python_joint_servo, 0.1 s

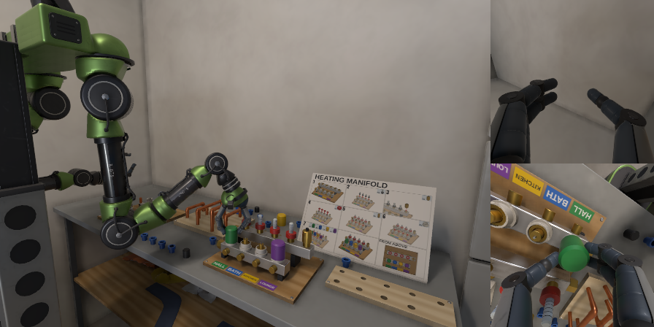R joints 36 -5 133 -12 -94 -162, 349 -438 112, -4 7 -100, -52 85 8, 33, tips 0 -25 144, 12 26 146, -12 25 146. L joints 0 -50 142 1 -15 -1, 393 222 285, 88 0 47, 47 0 -88, 44, tips 0 31 145, 12 -30 147, -12 -30 147. Torso joints 646. Base. Camera -307 -941 481, 81 56 -17, 57 -82 0
right.servo_j([0.628, -0.090, 2.320, -0.216, -1.648, -2.831])
right.gripper.move(0.033)
right.move_thumb(0.000, -0.025, 0.144)
right.move_index(0.012, 0.026, 0.146)
right.move_middle(-0.012, 0.025, 0.146)
left.servo_j([0.005, -0.865, 2.480, 0.024, -0.257, -0.024])
left.gripper.move(0.044)
left.move_thumb(0.000, 0.031, 0.145)
left.move_index(0.012, -0.030, 0.147)
left.move_middle(-0.012, -0.030, 0.147)
torso.move(0.646)
base.move(0.000, 0.000, 0.000)

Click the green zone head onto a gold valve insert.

right.servo_j([0.628, -0.107, 2.293, -0.215, -1.608, -2.822])
right.gripper.move(0.018)
right.move_thumb(0.000, 0.004, 0.132)
right.move_index(0.012, 0.000, 0.137)
right.move_middle(-0.012, -0.002, 0.136)
left.servo_j([-0.004, -0.862, 2.481, -0.011, -0.261, 0.011])
left.move_thumb(0.000, 0.032, 0.145)
